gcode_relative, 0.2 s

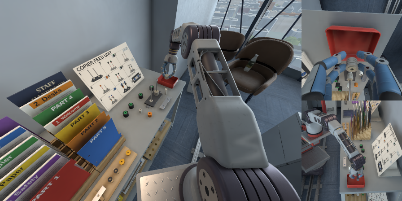R 999 -66 82, -24 18 -95, -59 -81 -1, 24, tips 18 -20 146, 18 20 147, -18 22 147, -18 -22 147. Head -9 47. Camera 307 177 574, 67 -11 -73, -16 -99 0

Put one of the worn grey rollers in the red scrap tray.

G91 G1 X-0.9 Y0.1 Z-9.1 A0.0 B0.0 C0.0 S24.2
